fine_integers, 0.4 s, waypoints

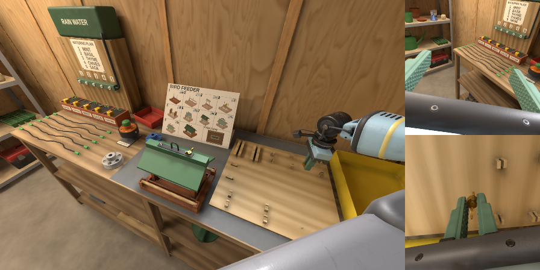R 389 -558 97, 2 0 -100, 84 -55 2, 14. L 285 556 436, 98 19 -9, 17 -97 -16, 110. Base. Head -16 38. Camera 98 -24 592, 76 -22 -62, -28 -96 0
38927,-55838,9743,27528,14908,199,1375,28520,55634,43557,-21563,-241,-19428,11000,0,0,0,-2857,6639

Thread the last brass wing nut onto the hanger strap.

41005,-47312,15203,24959,19071,202,23,28492,55613,43583,-21566,-235,-19429,11000,8,9,-1,-2852,6639
